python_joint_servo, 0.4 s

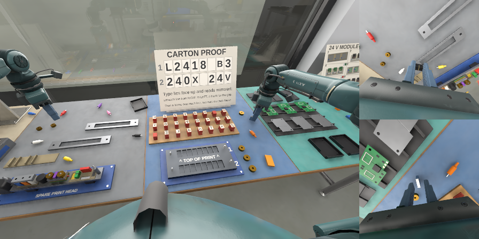R joints 82 51 -95 57 -88 78 -49, 551 -443 844, 0 0 -100, -83 56 0, 26. L joints 94 46 -100 56 96 -86 -44, 573 415 931, -1 1 -100, -80 -60 1, 19. Torso joints 374. Base. Head -8 45. Camera 109 -11 1305, 70 -10 -71, -14 -99 0
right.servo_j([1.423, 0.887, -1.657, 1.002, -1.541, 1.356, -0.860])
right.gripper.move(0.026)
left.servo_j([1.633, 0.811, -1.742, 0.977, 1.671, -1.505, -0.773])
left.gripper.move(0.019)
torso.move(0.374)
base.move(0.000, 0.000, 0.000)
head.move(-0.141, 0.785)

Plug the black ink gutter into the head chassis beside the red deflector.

right.servo_j([1.375, 0.859, -1.657, 0.950, -1.538, 1.307, -0.874])
left.gripper.move(0.000)
